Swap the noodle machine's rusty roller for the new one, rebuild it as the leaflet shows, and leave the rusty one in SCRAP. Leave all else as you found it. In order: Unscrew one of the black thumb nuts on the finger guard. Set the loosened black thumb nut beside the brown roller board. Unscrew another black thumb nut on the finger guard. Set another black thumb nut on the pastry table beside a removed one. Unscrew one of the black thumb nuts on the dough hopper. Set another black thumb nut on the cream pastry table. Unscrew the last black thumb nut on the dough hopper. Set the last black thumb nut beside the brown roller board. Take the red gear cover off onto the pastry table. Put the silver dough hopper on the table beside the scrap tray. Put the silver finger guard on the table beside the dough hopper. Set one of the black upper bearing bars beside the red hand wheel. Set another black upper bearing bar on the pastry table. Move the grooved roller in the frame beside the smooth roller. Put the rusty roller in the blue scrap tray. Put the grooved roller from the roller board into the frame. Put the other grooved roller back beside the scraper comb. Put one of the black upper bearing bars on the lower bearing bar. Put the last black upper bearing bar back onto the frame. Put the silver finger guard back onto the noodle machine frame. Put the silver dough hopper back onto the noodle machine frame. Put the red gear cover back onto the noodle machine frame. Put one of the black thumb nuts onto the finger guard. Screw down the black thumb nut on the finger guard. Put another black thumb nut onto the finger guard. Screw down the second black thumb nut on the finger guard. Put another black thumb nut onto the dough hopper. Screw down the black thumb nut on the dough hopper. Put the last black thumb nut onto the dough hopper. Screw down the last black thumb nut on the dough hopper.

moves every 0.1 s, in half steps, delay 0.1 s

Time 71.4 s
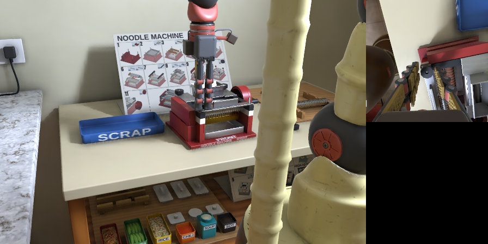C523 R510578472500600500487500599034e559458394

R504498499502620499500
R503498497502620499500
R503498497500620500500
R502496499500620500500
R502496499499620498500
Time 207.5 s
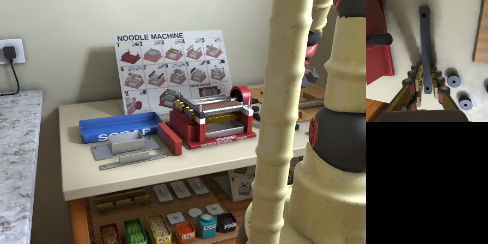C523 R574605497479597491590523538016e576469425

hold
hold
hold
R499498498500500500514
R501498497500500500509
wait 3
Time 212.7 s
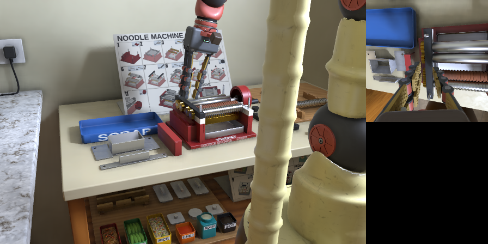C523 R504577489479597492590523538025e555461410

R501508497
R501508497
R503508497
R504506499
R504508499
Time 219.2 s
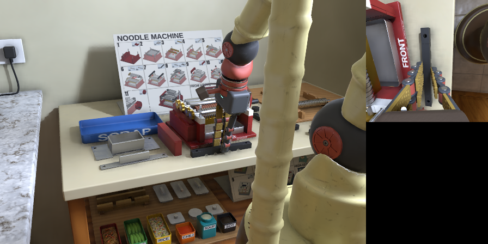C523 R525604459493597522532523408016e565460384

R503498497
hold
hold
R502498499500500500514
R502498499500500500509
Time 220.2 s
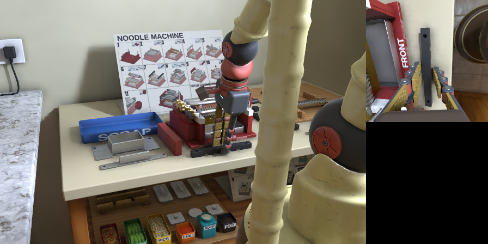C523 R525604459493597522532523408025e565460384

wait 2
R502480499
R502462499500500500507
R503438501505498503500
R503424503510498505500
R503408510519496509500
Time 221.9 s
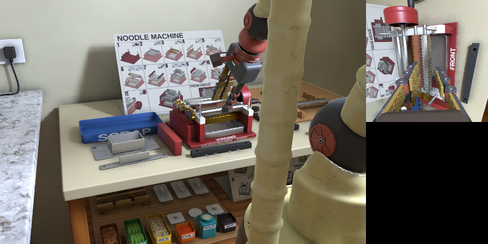C523 R527580479478583551533556424032e573459366

hold
hold
hold
R501502502
R499504503
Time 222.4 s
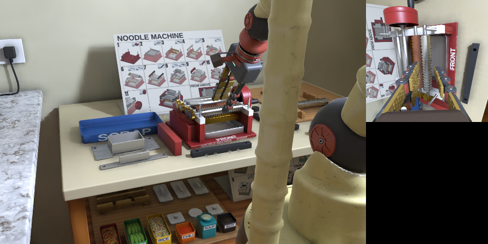C523 R527580479478583552533556424032e573459367

R499506504
R499504504
R501504502
R501504502
R501506502
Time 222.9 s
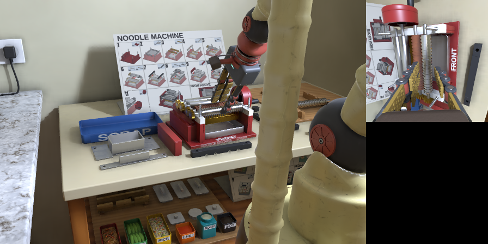C523 R527583480478583551533556424032e572459370

R499506504
R499506504
R499506504
R501506504
R499504504
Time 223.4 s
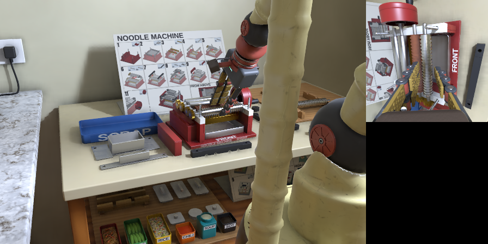C523 R526585481478583551533556424032e571459372

R499504504
R499504504
R501506504
R501504502
R503498497
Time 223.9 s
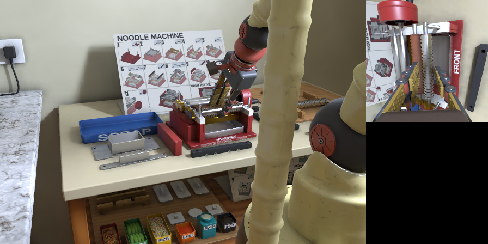C523 R525586483478583552533556424032e570459375

hold
hold
hold
hold
hold
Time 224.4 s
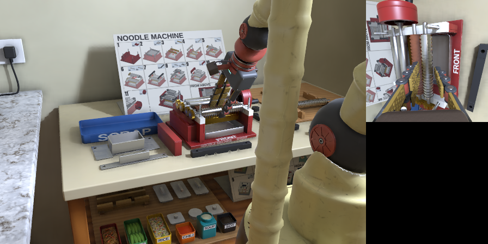C523 R525586483478583552532556424032e570459375

R502498499500500500486
hold
R503498497
hold
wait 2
R502496499
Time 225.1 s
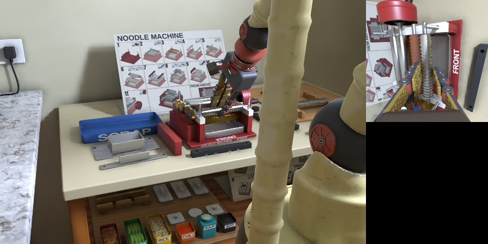C523 R526586482478583552533556424024e570459375

hold
hold
hold
R502480499
R502460499
R502440499
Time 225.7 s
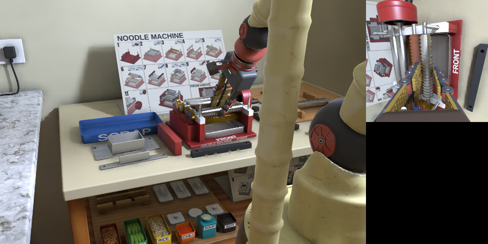C523 R525585482478583551533556424024e571459372

R503428497498500501500
R504412499493500498500
R502394499487500493500
R503384501481500491500
R501382502476500491500
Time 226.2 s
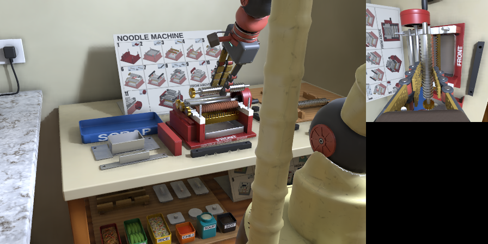C523 R526564482480586547534551421024e574457364

R496388514474500489500
R489400531476500489500
R477436555476500489500
R470476572476500491500
R467526577476500491500
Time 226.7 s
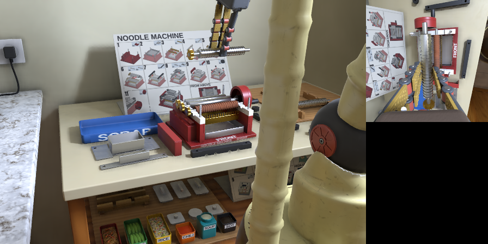C523 R523542489489596527537529412024e567453381

R469560570476500491500
R480588550476498489500
R487596531478498490500
R496600514483500493500
R501596502487500493500
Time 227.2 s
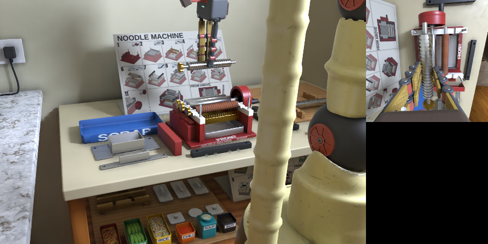C523 R516558503497600507540507408024e557457406

R505578496492500496500
R503554497
R503524497
hold
R502494499
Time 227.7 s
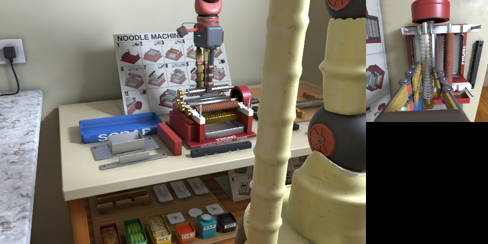C523 R516577504500600500540500408024e553462416

hold
hold
R504498499
R504502499
R504506499
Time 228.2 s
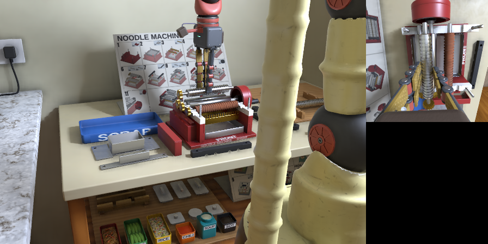C523 R516577504500600500540500408024e553462416

R502506499498498501500
R502506499
R502504499
R504504499
R504504499
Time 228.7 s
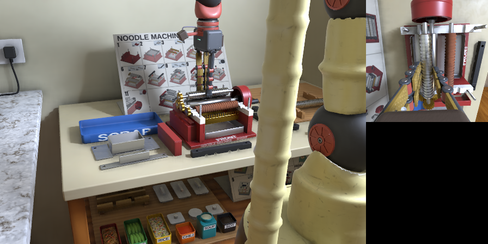C523 R516579504500600499540499408024e552463418

R504506499
R501506497
R501494497
hold
hold
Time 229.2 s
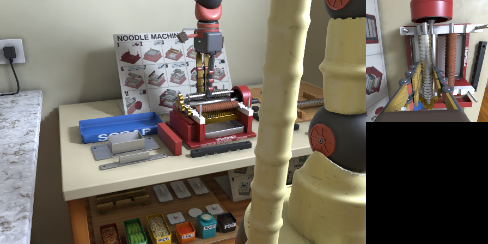C523 R516580504500600500540500408024e552463418

hold
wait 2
R504498499500500500515
R504498499500500500506
hold
hold
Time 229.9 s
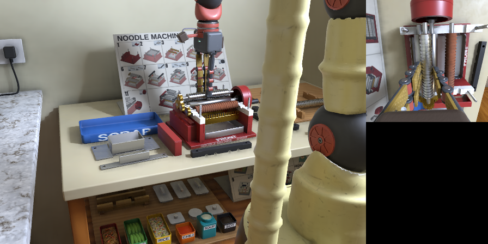C523 R516580504500600499540500408024e552463418

R502496499
hold
hold
hold
R503480497
R503462497
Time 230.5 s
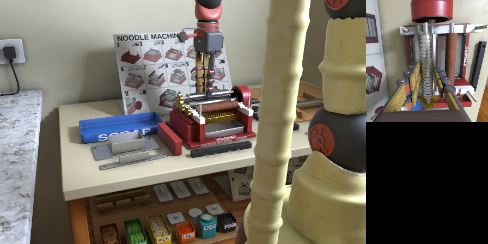C523 R516580504500600499540499408030e552463418

R507450487
R515456472
R526482448500502500500
R533512431
R526534442
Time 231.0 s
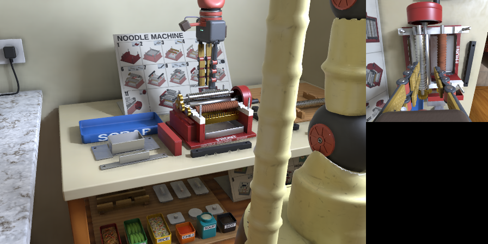C523 R519572499500600500540500408030e555459411

R515536468
R505526490
R504510499
hold
hold
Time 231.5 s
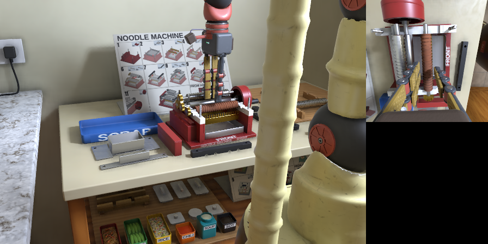C523 R522579491500600499540499408030e557459407

R503496497
hold
R502500499
R502506499
R501514497501502502500
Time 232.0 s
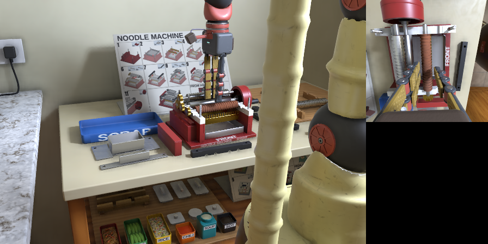C523 R522579491500600499540499408030e557459407

R503522497
R503522497
R502522499
R502518499
R502510499
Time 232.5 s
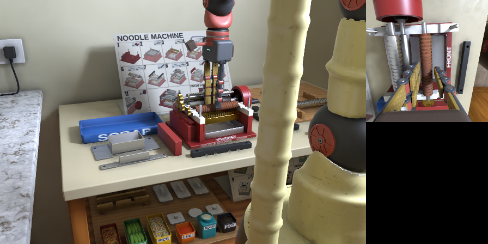C523 R522585491499600500539500408030e556460409

hold
hold
R503496497500500500488
hold
R502498499
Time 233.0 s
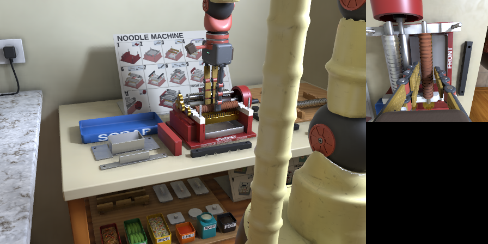C523 R522586491500600500539500408030e556460409

hold
hold
hold
hold
hold
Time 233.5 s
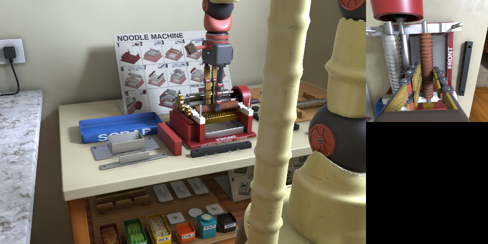C523 R522586491500600500539500408024e556461410

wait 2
R504478499
R501460497
R492444500
R477444501
R447448504
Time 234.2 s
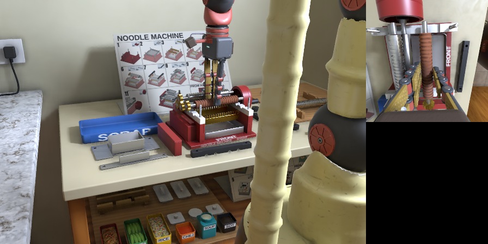C523 R521581491499600500539500408024e556459407

R418454504
R395460505500502500500
R388470503
R386478504501504502500
R386484504501504502500
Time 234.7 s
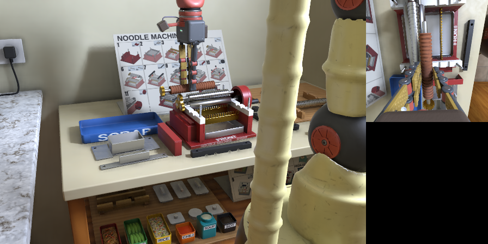C523 R500571492501600500538499407024e550460410

R387492506501504502500
R387500506
R389514505501504502500
R390526504
R396542503501504504500
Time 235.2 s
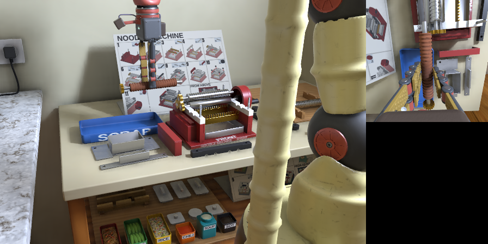C523 R471571494501600500535499406024e535466419

R407558504
R430576503501502502500
R451586503501502502500
R475576501
R491554499
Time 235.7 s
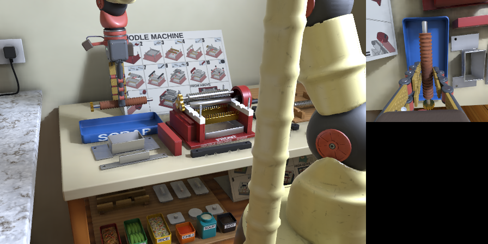C523 R449589496501600500533499406024e517479428

R503526497
R506506498
hold
hold
hold
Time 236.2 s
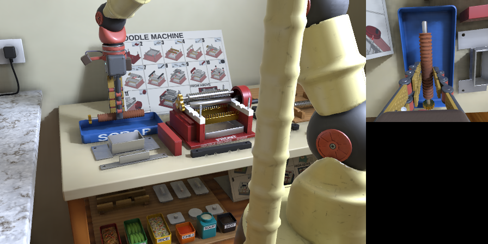C523 R448595496500600500533500405024e517480429

R502498499
R502502499
R503506497
R503508497
R504506499
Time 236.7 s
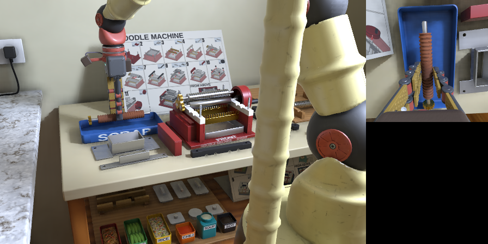C523 R448596496500600500533500405024e517481429

R502506499
R502506499
R502508499
R504508499
R504508499
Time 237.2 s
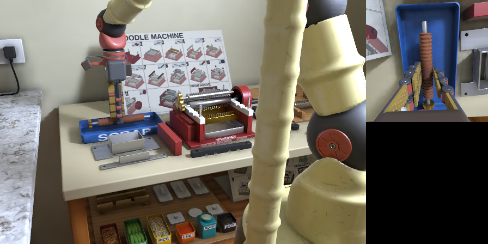C523 R448600496500600500533500405024e516482430

R503508497
R501506497
R501506497
R502506499
R504508499
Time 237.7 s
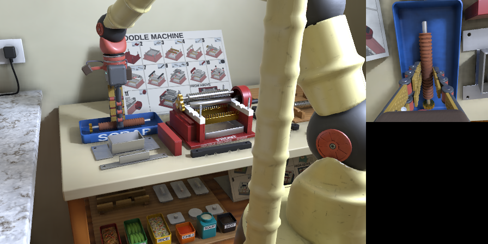C523 R448602496500600500533500405024e515483431

R504506499
R504494499
hold
hold
hold
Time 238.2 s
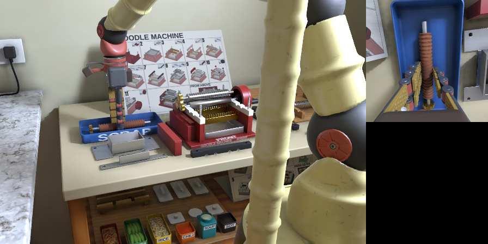C523 R448604496500600500533500405024e515484431

hold
hold
R502496499500500500514
R502496499500500500510
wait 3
R503496497
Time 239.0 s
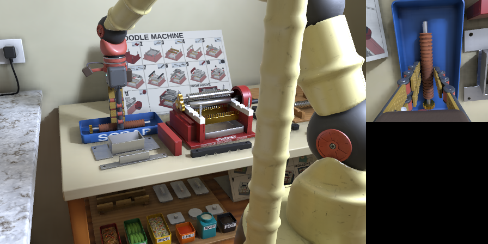C523 R448603496500600500533500405031e515484431

hold
hold
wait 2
R502478499
R502458499500500500496
R502440499
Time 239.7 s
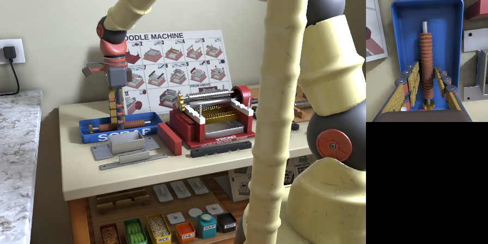C523 R448602496500600500533500405034e516482430

R508436500
R525424505
R546412513
R573416519
R593428524
